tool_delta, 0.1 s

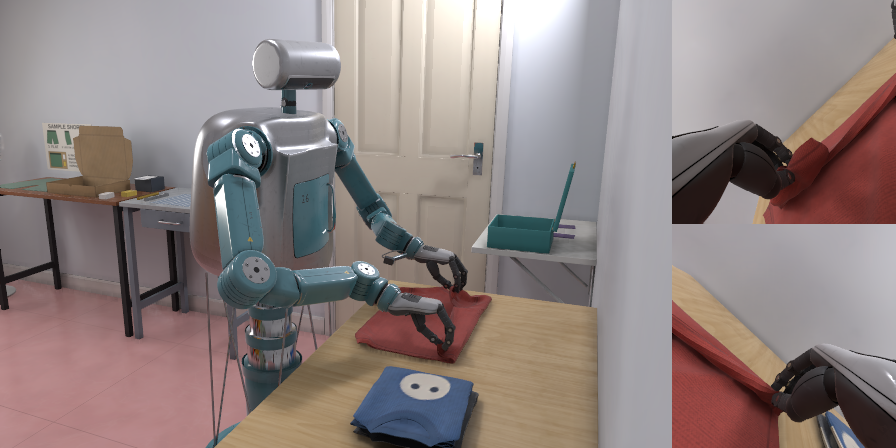R 228 546 1148, 43 88 -20, 80 -48 -37, 0, tips 16 43 122, 25 54 125, 5 54 124. L 311 524 1436, 44 88 -20, -80 48 37, 0, tips 13 -43 122, 25 -53 124, 5 -58 125. Base. Camera 580, 0 24 97, 100 0 0

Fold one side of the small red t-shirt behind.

R500495503495500500500t502522489i495483492m500494497 L500512508506500500500t505478489i495514493m500509495
